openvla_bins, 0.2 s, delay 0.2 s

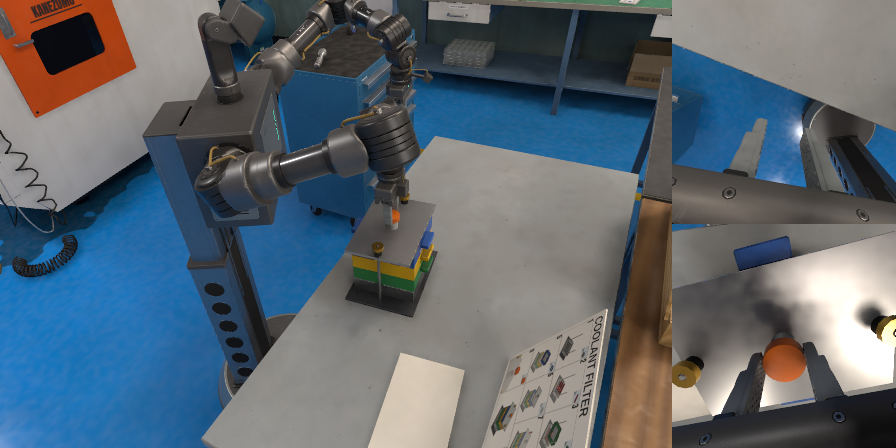R 148 -25 1269, 10 76 64, 40 -62 67, 39. L 217 -361 1590, 9 76 64, -36 62 -69, 35. Base. Camera 1041, -9 -76 -64

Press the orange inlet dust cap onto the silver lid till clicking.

128 129 129 128 128 128 1 128 128 128 128 128 128 82 128 128 128
